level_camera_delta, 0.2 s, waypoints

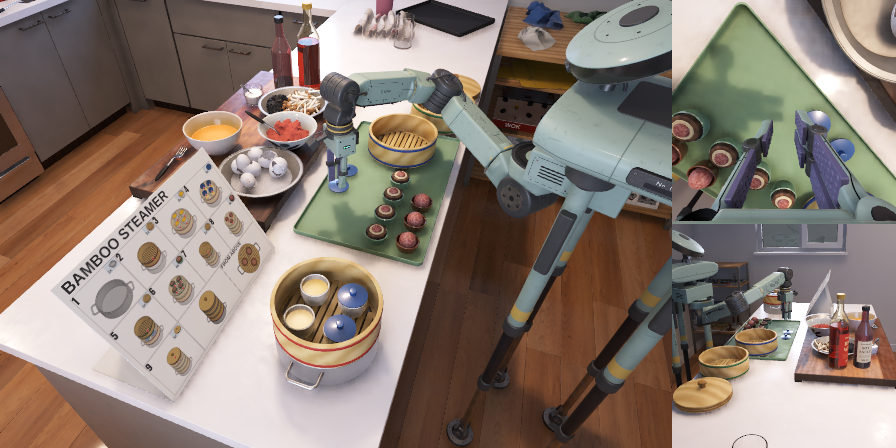R 10 719 947, 0 100 0, -42 0 91, 28. Base. Camera 809, 0 68 73, 100 0 0

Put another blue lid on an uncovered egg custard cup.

R499514547501501500500
